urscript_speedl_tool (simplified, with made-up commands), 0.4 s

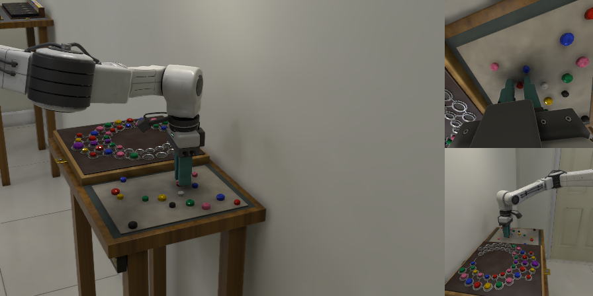R -70 578 1152, 0 100 0, 33 0 -94, 21. Base. Camera 600, 1 40 92, 100 -4 0

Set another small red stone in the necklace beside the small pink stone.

speedl(in_tool([-0.001, 0.000, 0.007, 0.00, 0.00, 0.00]), a=5)
rq_move(198)
set_base([0.000, 0.000, 0.000])
